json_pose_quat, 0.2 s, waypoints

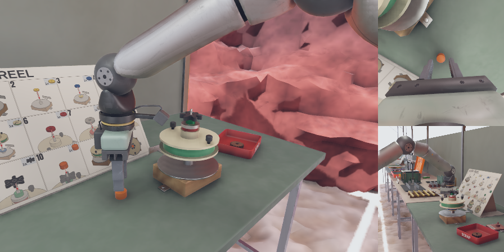R 660 184 45, 0 0 -100, -78 63 0, 40. Camera 243 425 333, 64 -69 -32, -72 -69 6
{"arm": {"position": [0.660, 0.184, 0.045], "rotation": [0.001, -0.431, 0.902, -0.002], "gripper": 0.040}}

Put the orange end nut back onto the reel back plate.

{"arm": {"position": [0.660, 0.183, 0.041], "rotation": [0.001, -0.430, 0.903, -0.002]}}
